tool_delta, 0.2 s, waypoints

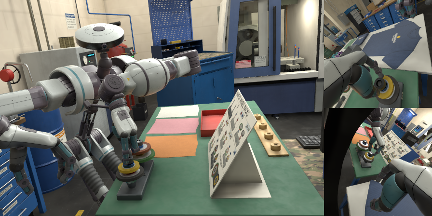R -329 321 581, 0 100 -1, 80 1 60, 58, tips 21 18 154, 30 97 155, 6 97 155. L -165 398 832, -1 100 0, -53 0 85, 11, tips 7 -34 153, 38 -76 155, 9 -56 87. Base. Camera 546, -3 28 96, 99 11 0

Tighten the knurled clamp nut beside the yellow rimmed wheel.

R500500500500500500501t500500500i500500500m500500500 L499500501500500500489t498492499i501507498m500500499 B500500500
